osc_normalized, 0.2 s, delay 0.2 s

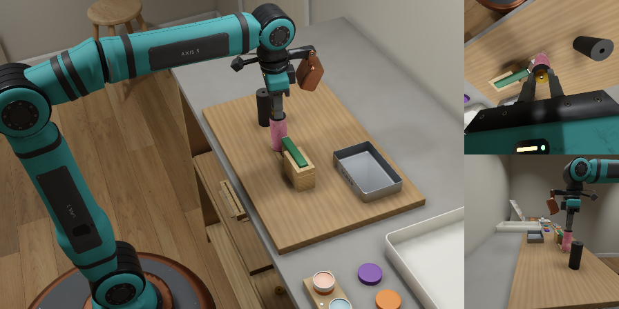R 534 -123 150, 0 0 -100, 47 88 0, 25. Camera -154 -1069 1033, 38 65 -65, 81 -57 -10

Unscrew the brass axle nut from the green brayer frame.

[-0.002, -0.002, 0.000, 0.000, 0.001, 0.651, 1.00]
